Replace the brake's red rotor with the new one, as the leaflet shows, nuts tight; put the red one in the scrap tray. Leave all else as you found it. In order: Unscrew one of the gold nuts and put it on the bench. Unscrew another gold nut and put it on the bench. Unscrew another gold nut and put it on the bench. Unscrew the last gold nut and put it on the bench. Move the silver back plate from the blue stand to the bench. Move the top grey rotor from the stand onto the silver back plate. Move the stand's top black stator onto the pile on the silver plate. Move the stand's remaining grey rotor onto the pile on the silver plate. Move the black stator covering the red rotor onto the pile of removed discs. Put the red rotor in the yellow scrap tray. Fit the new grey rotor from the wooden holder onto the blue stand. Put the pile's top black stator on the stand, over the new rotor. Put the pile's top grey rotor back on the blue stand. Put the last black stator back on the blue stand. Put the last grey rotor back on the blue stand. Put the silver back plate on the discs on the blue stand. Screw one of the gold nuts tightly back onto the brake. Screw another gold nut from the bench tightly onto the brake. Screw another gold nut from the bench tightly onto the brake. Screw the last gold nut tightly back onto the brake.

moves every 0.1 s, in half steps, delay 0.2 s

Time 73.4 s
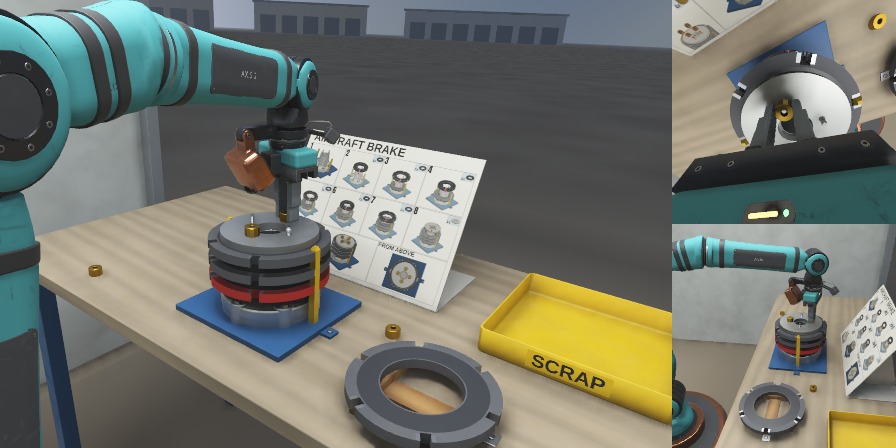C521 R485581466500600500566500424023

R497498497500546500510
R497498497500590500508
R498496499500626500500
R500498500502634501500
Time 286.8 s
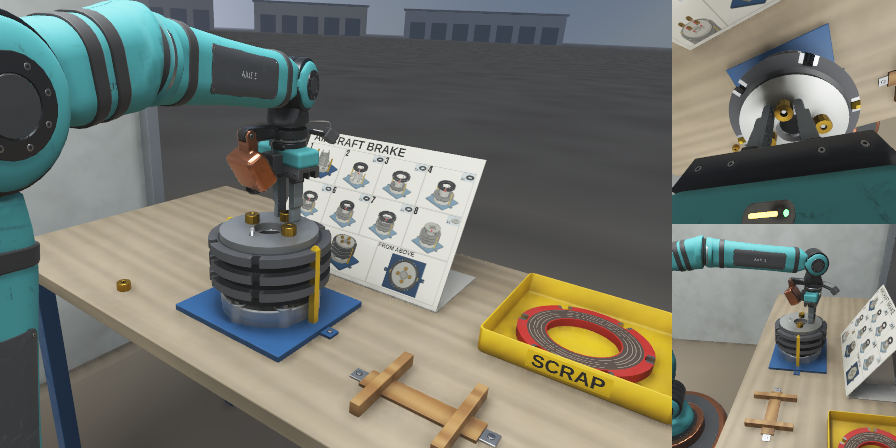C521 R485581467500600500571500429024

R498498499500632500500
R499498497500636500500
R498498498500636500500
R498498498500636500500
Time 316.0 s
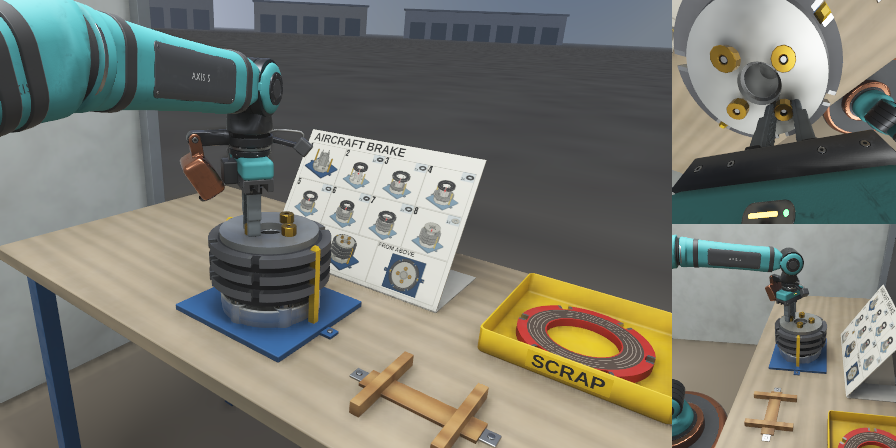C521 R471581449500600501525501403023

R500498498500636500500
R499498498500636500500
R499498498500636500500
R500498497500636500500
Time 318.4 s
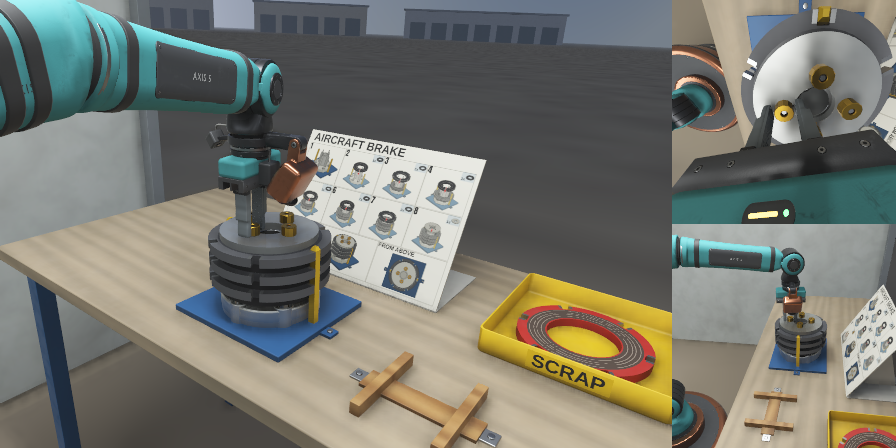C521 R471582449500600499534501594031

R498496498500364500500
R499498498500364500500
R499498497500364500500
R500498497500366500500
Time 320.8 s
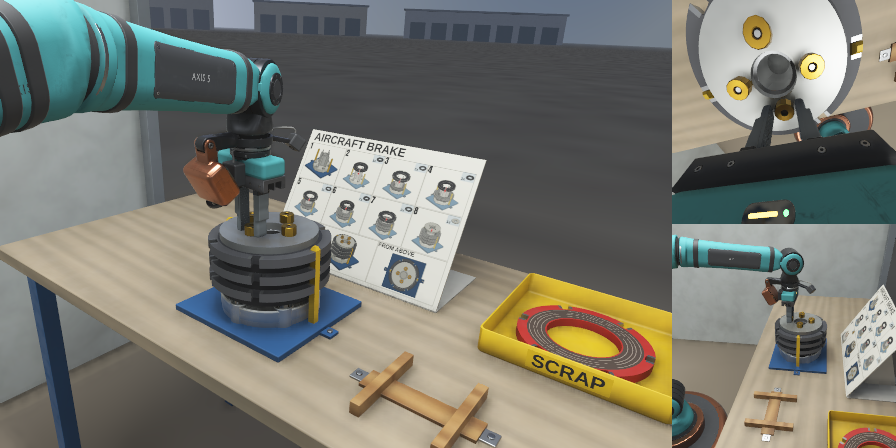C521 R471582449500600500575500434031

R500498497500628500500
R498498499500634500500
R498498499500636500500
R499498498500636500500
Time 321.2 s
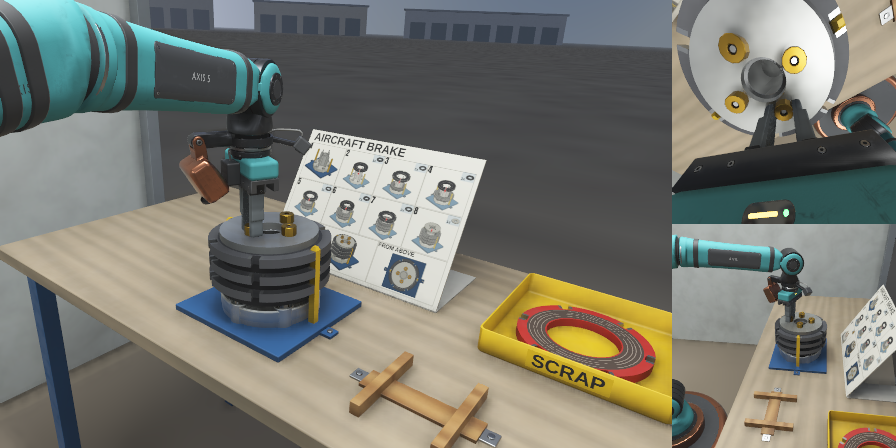C521 R471582449500600500542500409023

R500498498500636500500
R500498498500636500500
R499498498500636500500
R499498498500636500500
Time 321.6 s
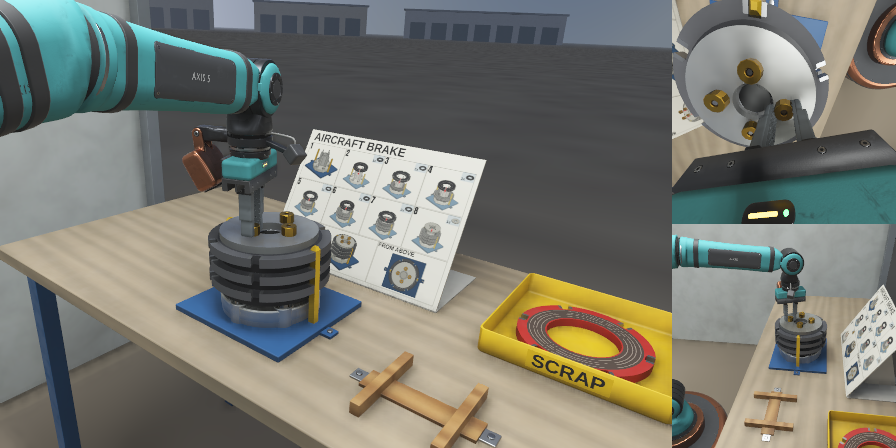C521 R471582449500600500463500407023

R499498499500634500500
R499498497500634500500
R499498497500636500500
R498498498500636500500
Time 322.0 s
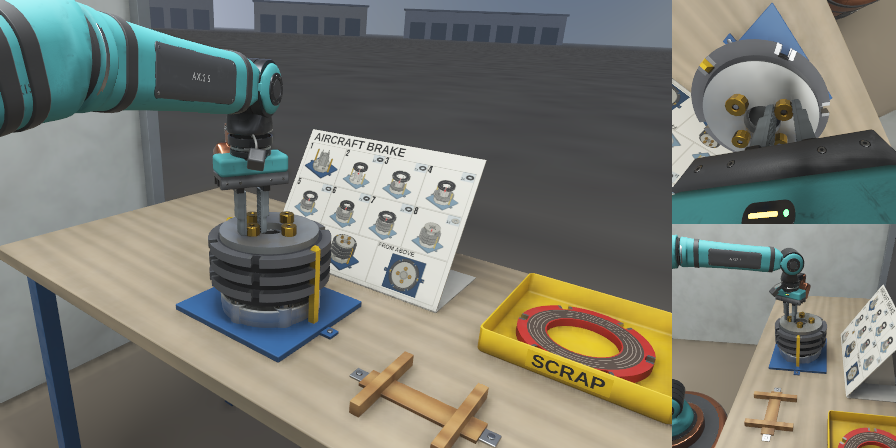C521 R471582449500600500407500464023

R498498498500636500500
R500498498500636500500
R499498498500636500500
R499498498500636500500
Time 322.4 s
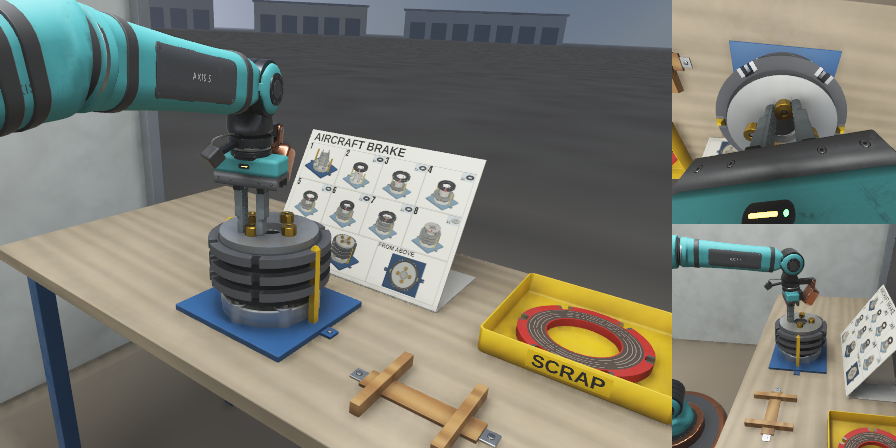C521 R471582449500600500410500543023

R498498499500636500500
R498498499500636500500
R499498497500636500500
R498498498500636500500
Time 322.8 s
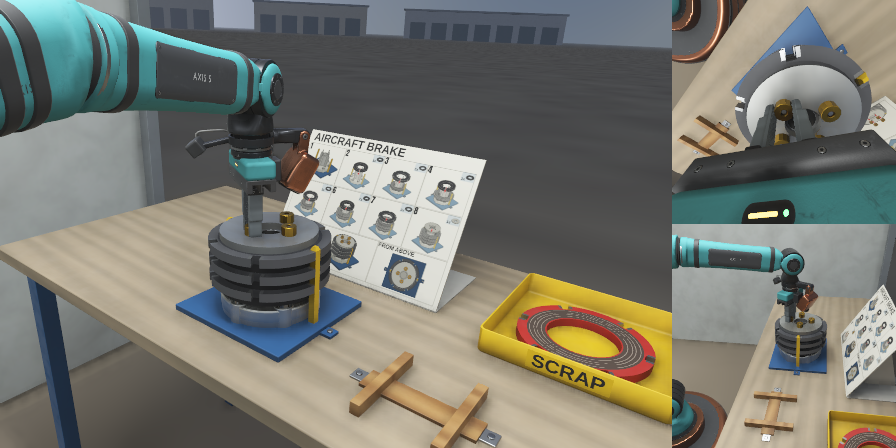C521 R472582449500600500469500595023

R498498498500630500500
R497498499500594500500
R497498499500546500510
R499498498500474500508
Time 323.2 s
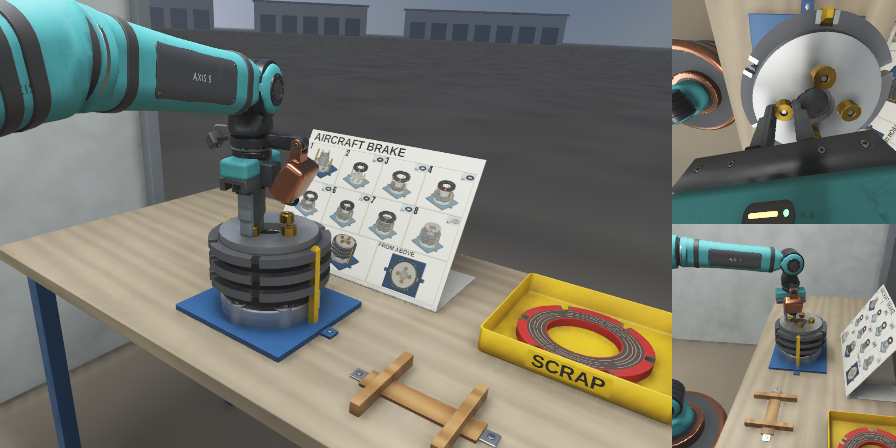C521 R472582449500600500548500588023

R499498498500418500500
R500498497500380500500
R499498498500366500500
R499498498500364500500
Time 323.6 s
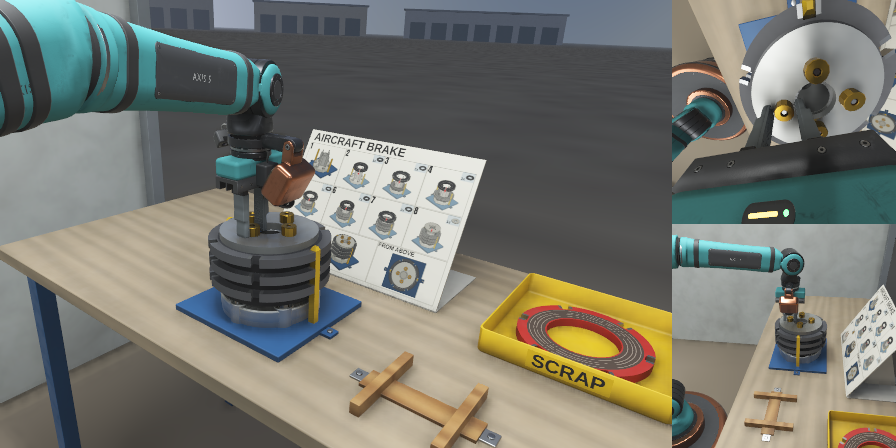C521 R471582449500600500550500587031

R498498498500364500500
R500498498500364500500
R499496498502364501500
R499496497502364501500
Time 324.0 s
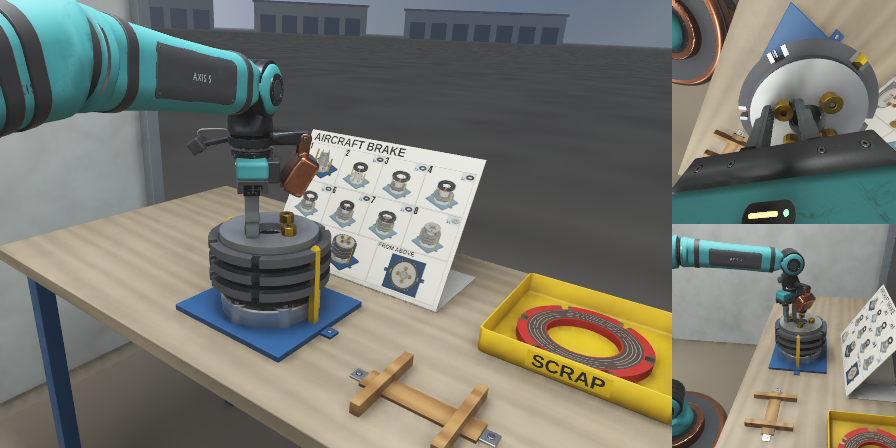C521 R471582449500600499472501596031

R500498497502364501500
R499498498500364500500
R500498500500366500500
R499498498500366500500
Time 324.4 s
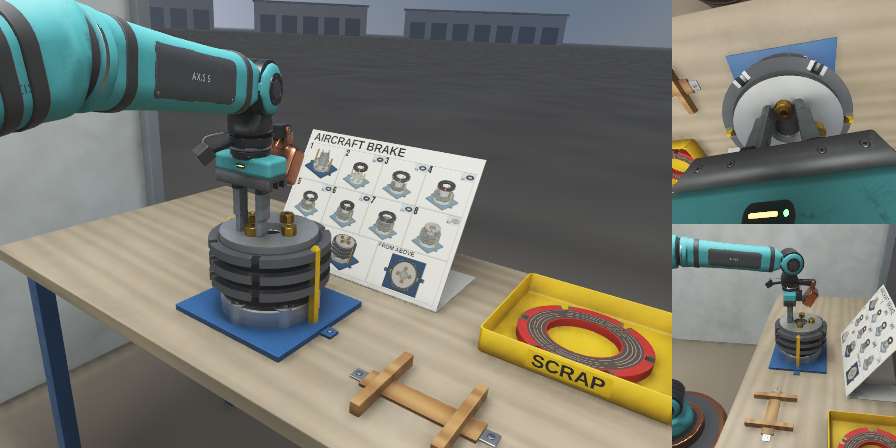C521 R471582449500600500411500545031

R500498498500364500500
R500498498502364500500
R499498497502364501500
R499498497500366500500
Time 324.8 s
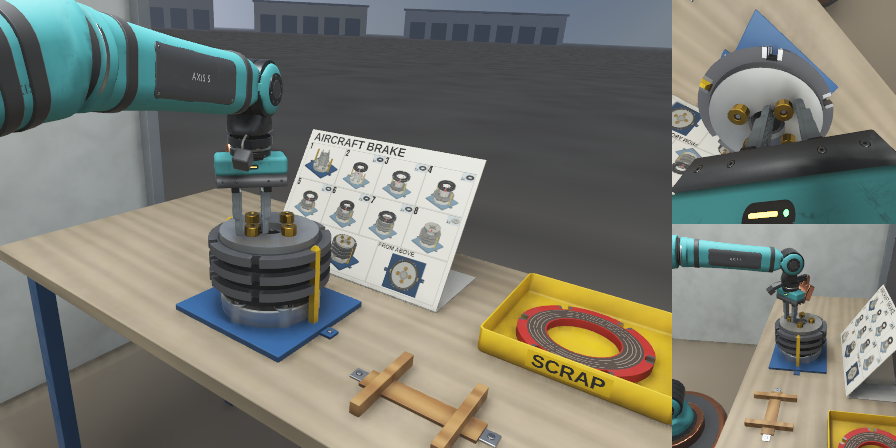C521 R471582449500600500406500466031

R499498499500364500500
R500498500500364500500
R499498498500364500500
R500498498500364500500
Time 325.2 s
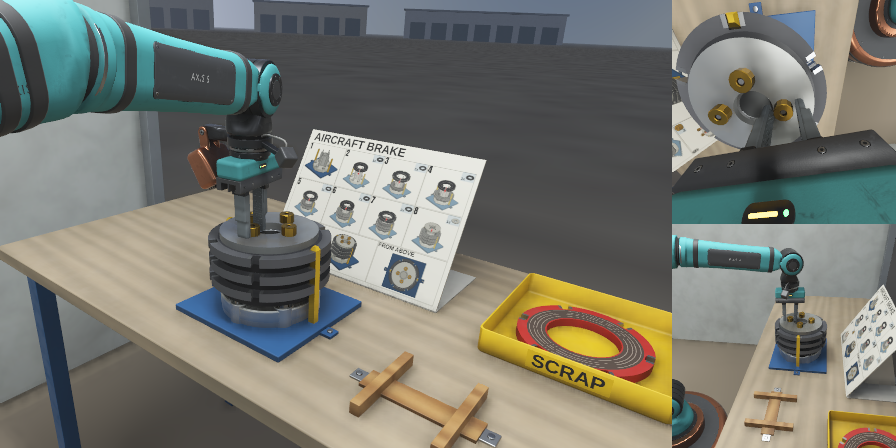C521 R471582449500600500460500408031

R500496498498364500500
R500496498498368500500
R499498497500402500500
R498498499500448500469
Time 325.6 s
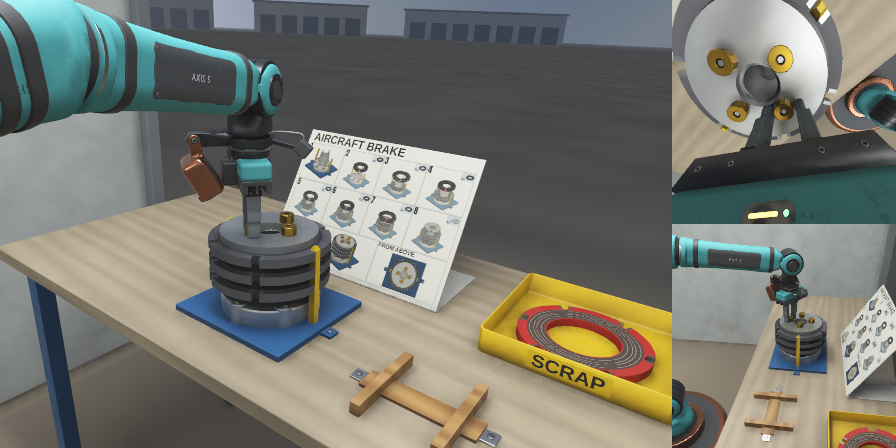C521 R471582449500600501540501408031

R499498499500518500500
R500498500500578500500
R500498500500618500500
R500498500500632500500
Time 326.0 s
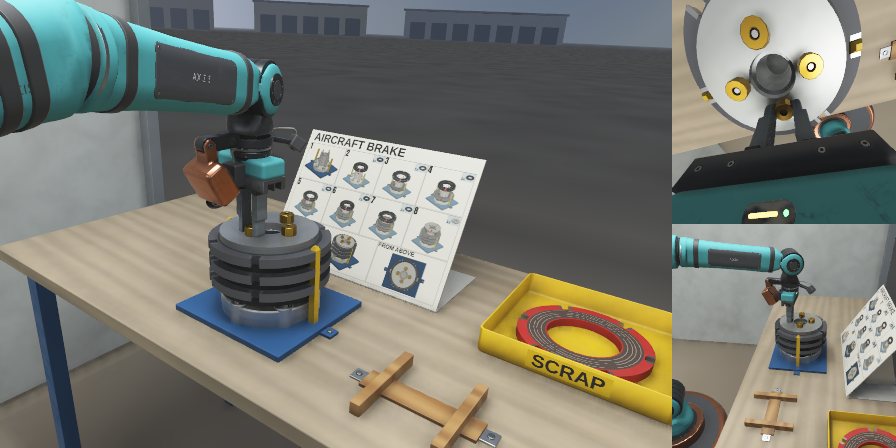C521 R471582449500600500572500431024

R500498500500636500500
R501498498500636500500
R500498498500636500500
R500498498500636500500
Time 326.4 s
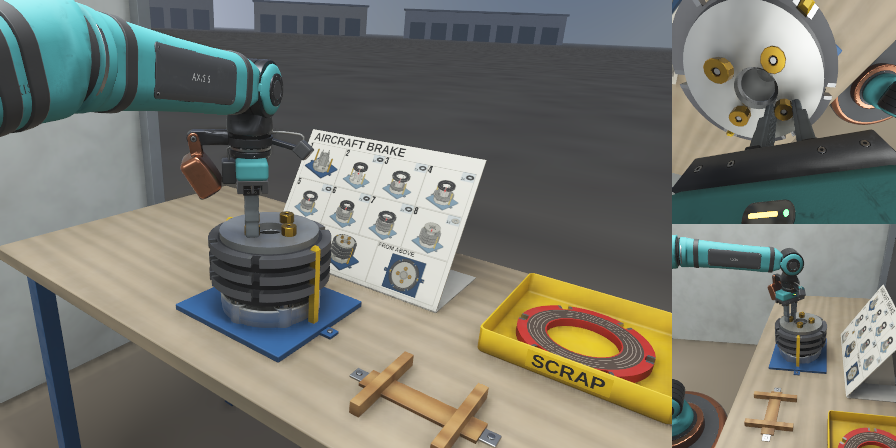C521 R471582449500600500509500400023

R499498498500636500500
R499498498500634500500
R500498497500634500500
R500498497500634500500
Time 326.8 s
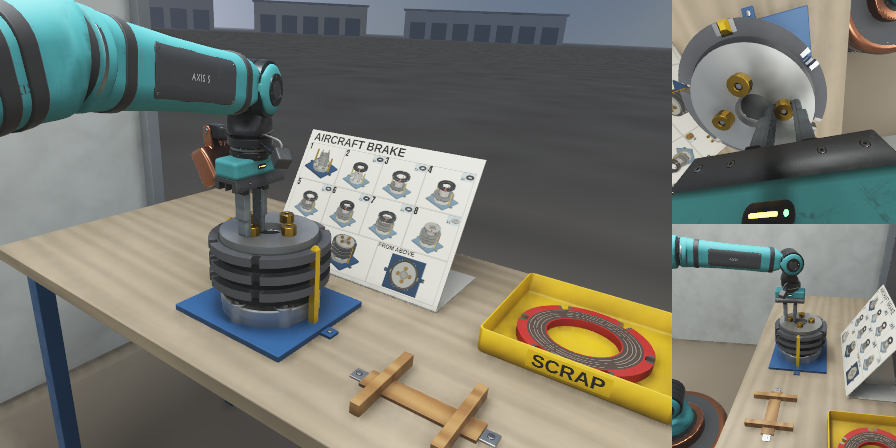C521 R471582449500600500433500426023

R499498497500634500500
R499498498500634500500
R498498496500634500500
R497498496500634500500
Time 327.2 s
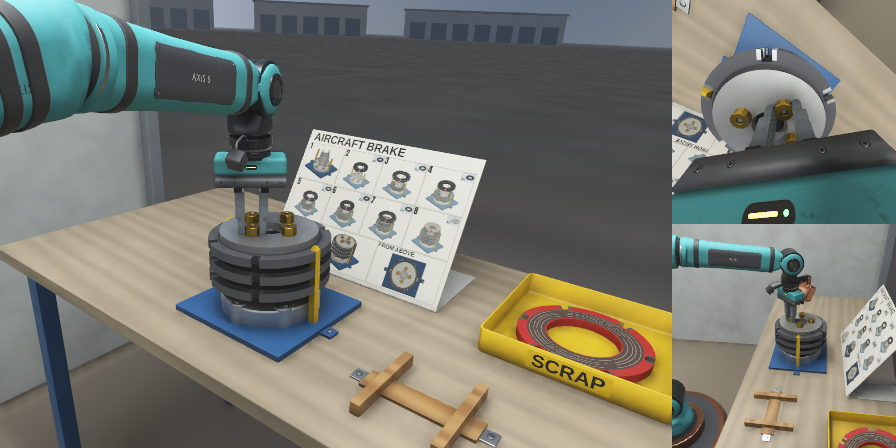C521 R471582449500600500401500487023

R499498496500634500500
R498498497500634500500
R497498497500634500500
R497498498500634500500
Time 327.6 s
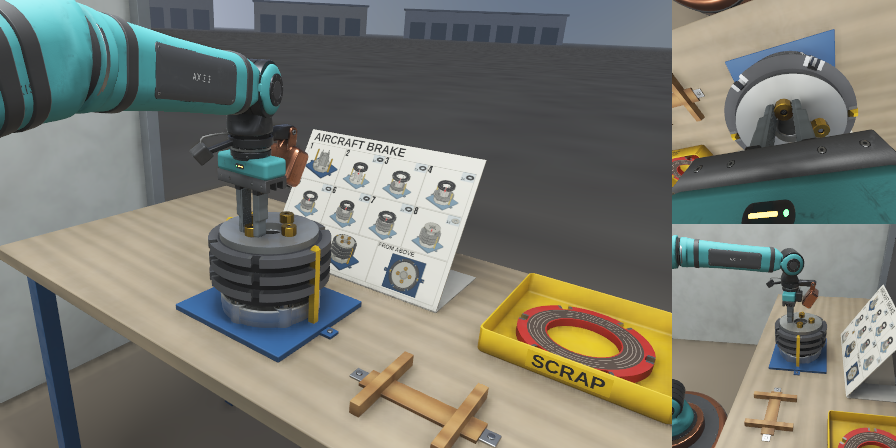C521 R472582449500600500428500570023

R497498497500634500500
R496498497500636500500
R498498498500636500500
R498498498500634500500
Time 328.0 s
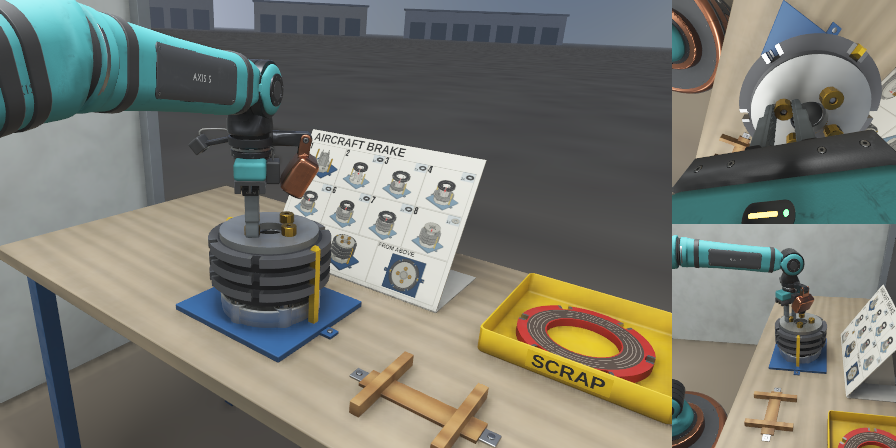C521 R472582449500600500501500600023

R497498499500620500500
R497498500500600500500
R497498500500568500500
hold
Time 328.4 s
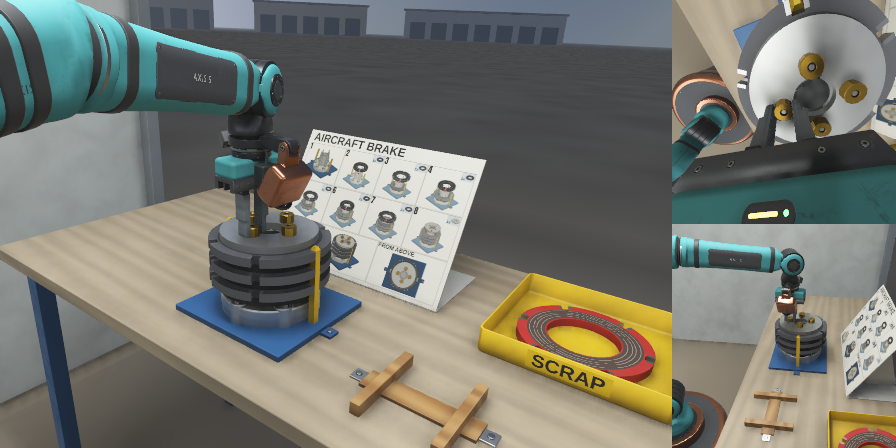C521 R472582449500600500572500569023

hold
R498498499
hold
R498498499502504501511
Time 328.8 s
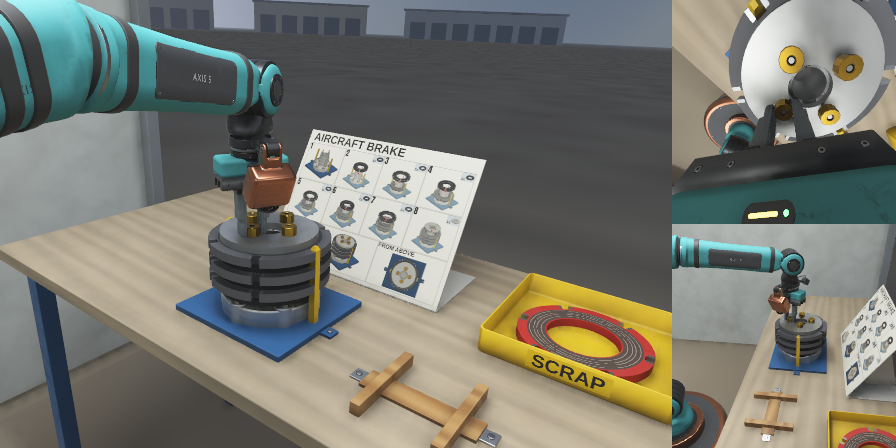C521 R471582449500600499588500547023

hold
hold
R499498497500502500500
hold
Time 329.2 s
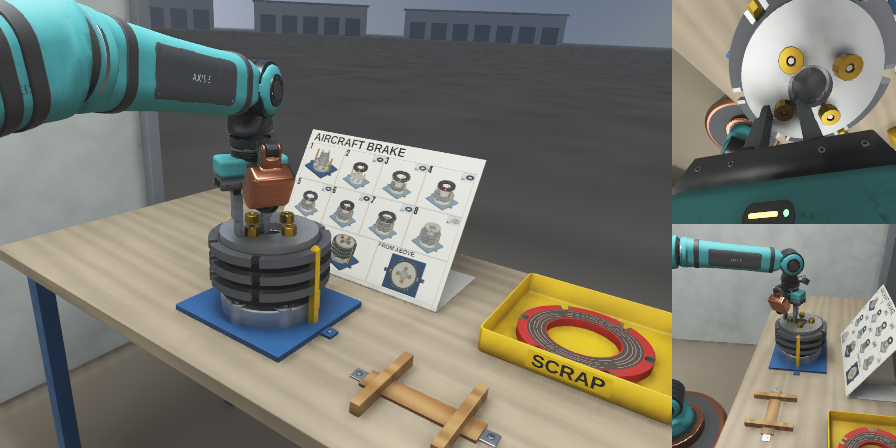C521 R471582449500600500589500546034

R499490497
R498480499
R504464500500494500500
R512454499500482500500
R538456504500460500500
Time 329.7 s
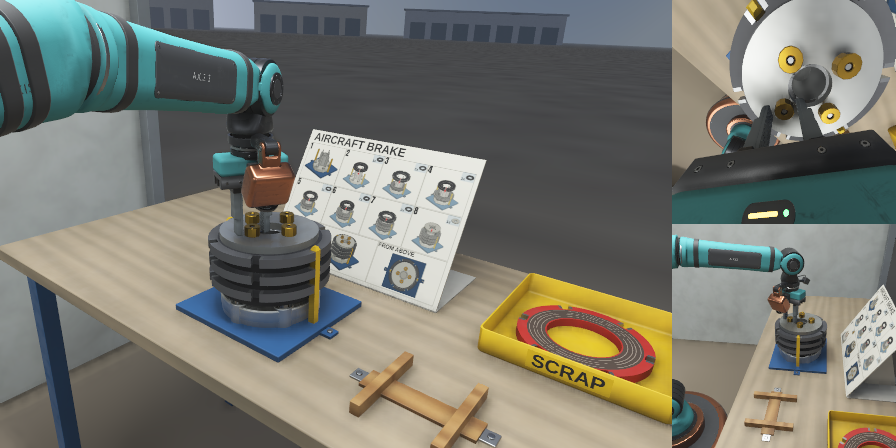C521 R471581449500600500589500545034

R571470507500436500500
R583498510500428500500
R571524507500436500500
R541538504501458499500
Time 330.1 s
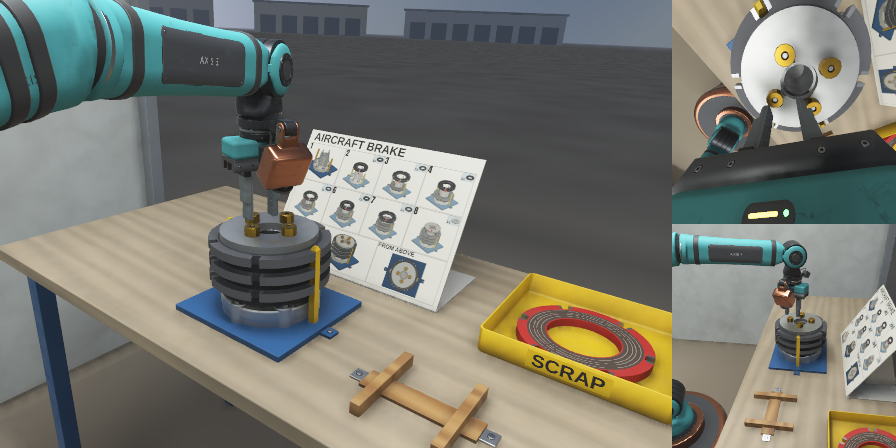C521 R477574450500600500579500562034

R516542500502478499500
R504530499
hold
R499504498
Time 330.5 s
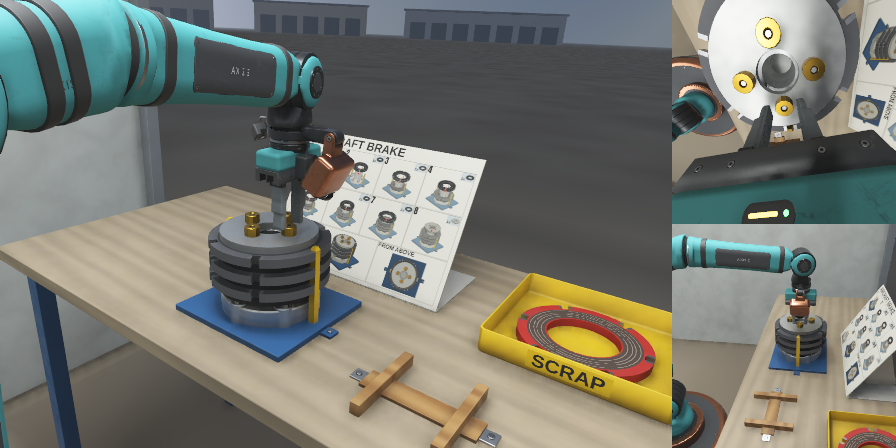C521 R486580452500600500556500583034

hold
hold
R499498498500500500466
hold
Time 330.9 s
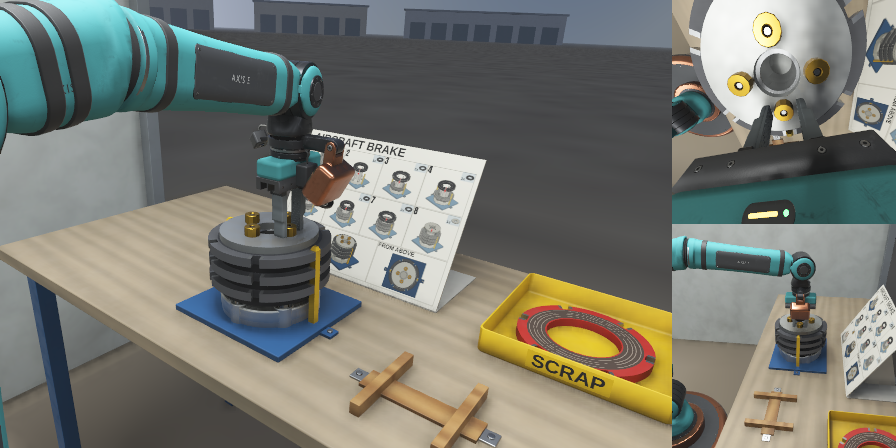C521 R486582451500600500556500583034

hold
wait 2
R499498498500510500500
R499498498500524500500
R499498498500538500500
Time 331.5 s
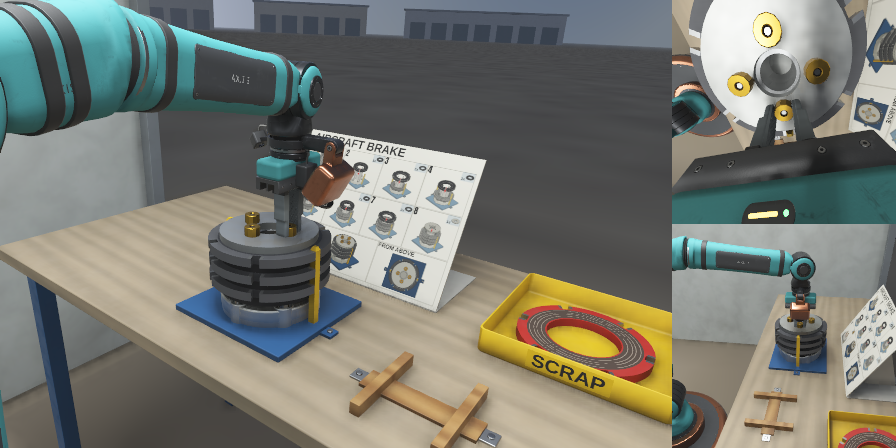C521 R486582451500600500556500583023

R499498498500542500500
R499498498500534500500
hold
R500498497500510500500
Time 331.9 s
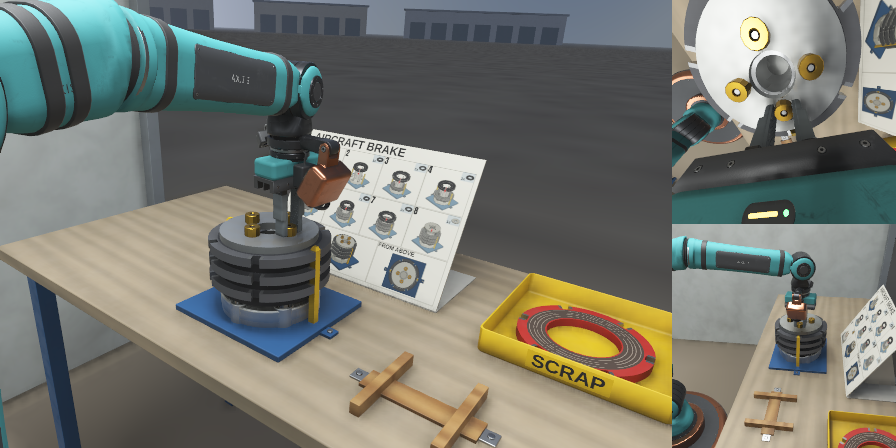C521 R486582451500600500567500574023

hold
hold
R500498497500506500500
R499498499500516500500
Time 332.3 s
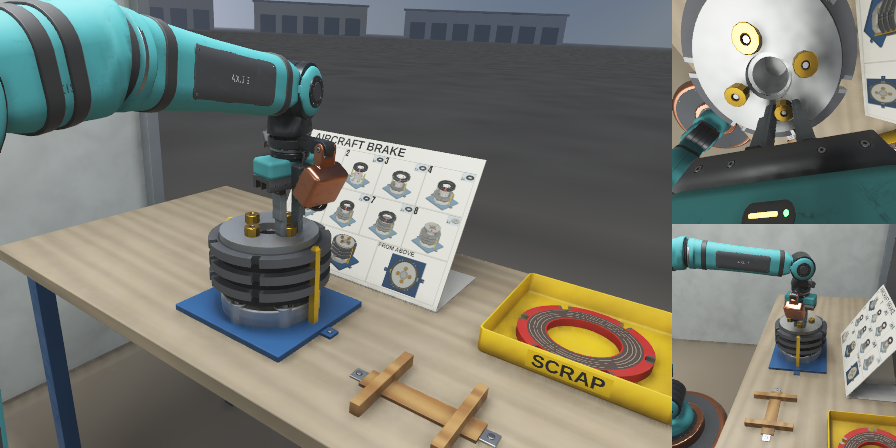C521 R486582451500600500575500567023

R499498499500528500500
R498498499500526500500
hold
hold
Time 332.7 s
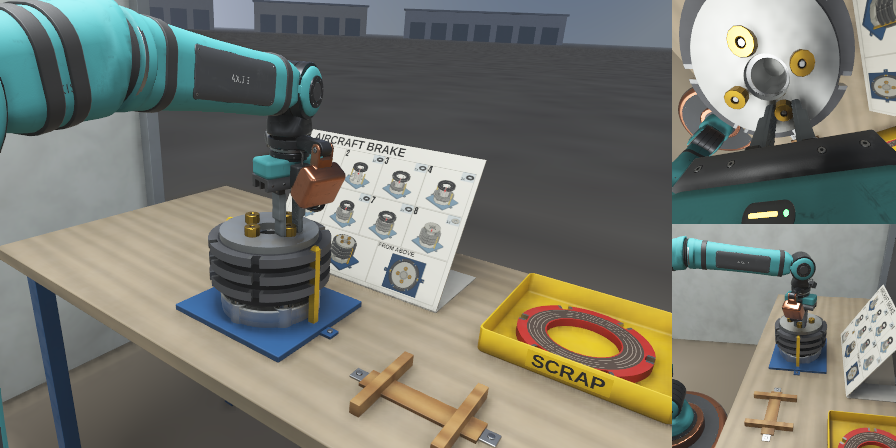C521 R486582451500600500580500560023

hold
R500498497500506500511
hold
hold
hold
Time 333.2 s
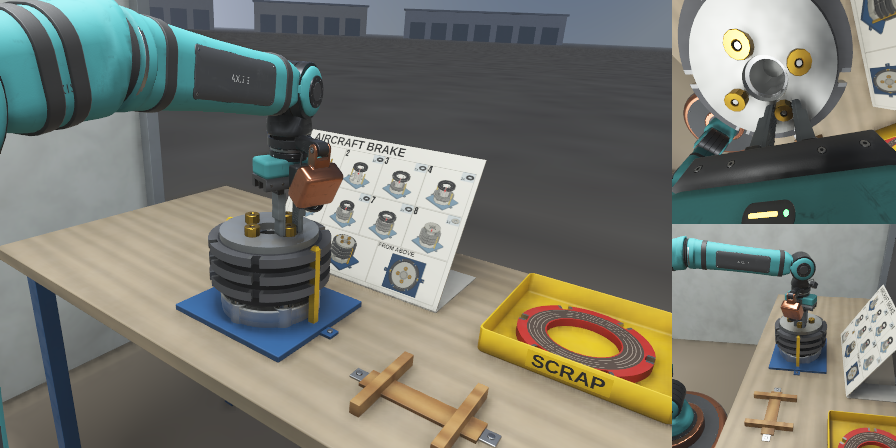C521 R486582451500600500582500557029

R498494499
R498482499
R498464499
R499436497
